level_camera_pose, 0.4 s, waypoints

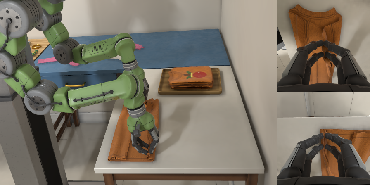R -33 740 948, 17 98 -2, -98 17 10, 0, tips 18 -7 147, 18 10 146, -18 9 147, -18 -7 148. L -59 710 1256, 17 98 -1, 98 -17 -10, 0, tips 18 7 147, 18 -8 147, -18 -6 147, -18 10 147. Base. Camera 1562, -4 48 88, 100 9 0
R492685487517598498402517510000t500500500i500500500m500500500r500500500 L485677564517598499598483490000t500500500i500500500m500500500r500500500 B500500500

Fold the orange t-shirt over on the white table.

R491688487520598498403520510000t500525485i500466479m500466478r500537475 L482685564520598499598480490000t500475485i500535477m500534477r500466478
